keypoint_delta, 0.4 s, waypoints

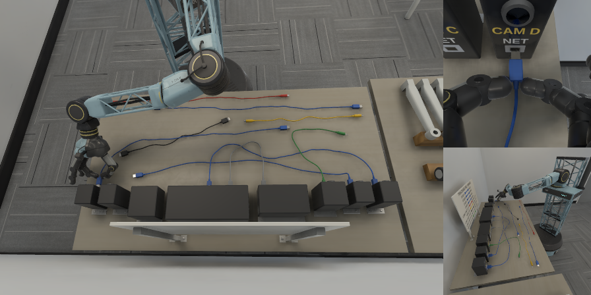R -551 933 269, -6 73 -68, -100 -2 6, 9, tips 0 -18 158, 30 94 177, 0 14 161, -30 94 176. Base. Camera 976, -7 92 38, 100 7 0

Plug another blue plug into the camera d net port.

R501500493488500500507500499t500508495i500500500m500489494r500500501 B500500500
